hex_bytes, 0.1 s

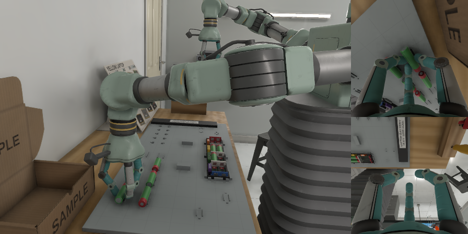R 146 86 1205, 0 100 0, 58 0 82, 28, tips 0 -22 147, 20 11 147, -19 11 147. L -110 348 564, 0 100 0, -99 0 10, 15, tips 0 20 146, 10 -9 144, -10 -9 144. Base. Camera 376, 1 27 96, 100 -3 0

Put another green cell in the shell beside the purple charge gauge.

800800800800800800CD78008008008008008008008008008007FE784800800800FFF800800800800800800800800800800800800
